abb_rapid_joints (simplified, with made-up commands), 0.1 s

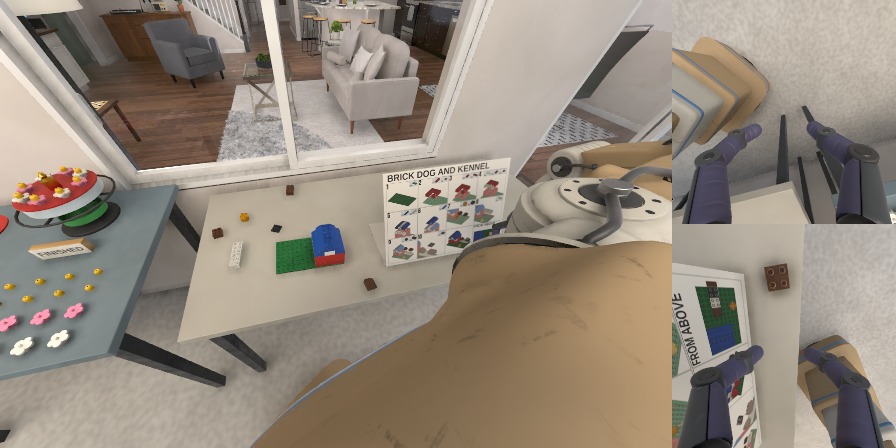R joints 79 115 -115 82 -55 10 -89, 35 -689 89, 0 1 -100, -85 53 0, 46, tips 0 -32 146, 0 30 147. L joints 98 58 -115 129 -73 -9 22, 278 341 133, 0 0 -100, 73 68 0, 51, tips 0 34 146, 0 -33 146. Torso joints 499. Base. Head -42 48. Camera 77 -54 646, 49 -45 -75, -67 -74 0
T_ROB_R: MoveAbsJ [79.2,115.0,-114.7,81.8,-55.1,10.3,-89.2], v10, fine, tool0;
T_ROB_R: g_MoveTo 45.5;
T_ROB_R: Set_thumb [0.0,-31.7,146.0];
T_ROB_R: Set_index [0.0,30.4,146.8];
T_ROB_L: MoveAbsJ [98.1,58.3,-114.9,128.8,-72.8,-8.8,21.5], v10, fine, tool0;
T_ROB_L: g_MoveTo 51.1;
T_ROB_L: Set_thumb [0.0,34.3,146.2];
T_ROB_L: Set_index [0.0,-33.4,146.4];
Set_torso [498.7];
Set_base [0.0,0.0,0.0];
Set_head [-42.1,48.1];

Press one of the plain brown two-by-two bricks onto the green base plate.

T_ROB_R: MoveAbsJ [77.8,109.8,-120.6,67.2,-50.6,19.7,-100.2], v600, fine, tool0;
T_ROB_R: g_MoveTo 45.6;
T_ROB_R: Set_thumb [0.0,-31.0,146.6];
T_ROB_R: Set_index [0.0,30.8,146.9];
T_ROB_L: MoveAbsJ [98.3,58.3,-114.8,128.9,-73.0,-8.6,21.7], v20, fine, tool0;
T_ROB_L: g_MoveTo 51.7;
T_ROB_L: Set_thumb [0.0,33.7,145.4];
T_ROB_L: Set_index [0.0,-33.0,146.2];
Set_torso [497.3];
Set_base [0.0,-0.1,0.0];
